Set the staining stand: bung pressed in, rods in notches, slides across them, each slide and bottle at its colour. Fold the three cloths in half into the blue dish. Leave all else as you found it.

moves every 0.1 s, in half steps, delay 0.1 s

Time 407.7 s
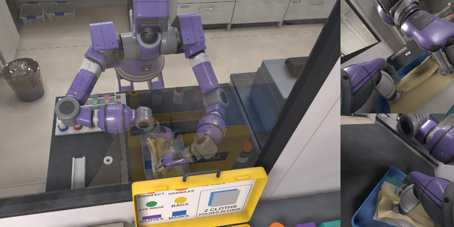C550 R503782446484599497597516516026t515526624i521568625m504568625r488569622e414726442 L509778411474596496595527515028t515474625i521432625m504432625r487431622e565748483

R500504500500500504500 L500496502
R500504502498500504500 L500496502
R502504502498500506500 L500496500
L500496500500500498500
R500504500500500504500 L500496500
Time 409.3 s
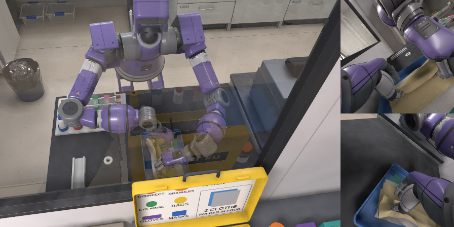C550 R502783446476597496596524516020t515529624i521565625m504563625r488564622e417726441 L509776412475597496596525515028t515474625i521432625m504432625r487431622e565747483

R492502498t500503500i500496500m500495500r500494500
R490502498t500503500i500496500m500494500r500494500
R490500500t500504500i500496500m500494500r500494500
Rt500504500i500496500m500494499r500494499
Rt500504500i500496500m500494499r500494499
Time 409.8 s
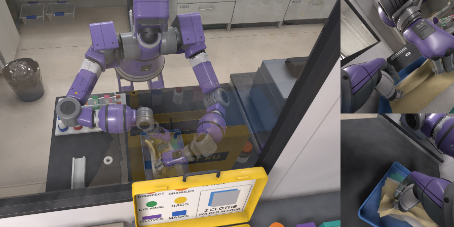C550 R499784446476597496596524516008t515534624i521559625m504555626r488554622e414726442 L509776412475597496596525515028t515474625i521432625m504432625r487431622e565747483

Rt500504500i500496500m500495500r500495500
Rt500504500i500496500m500496500r500496500
Rt500504500i500495500m500497500
Rt500505500i500495500
Rt500506500i500494499
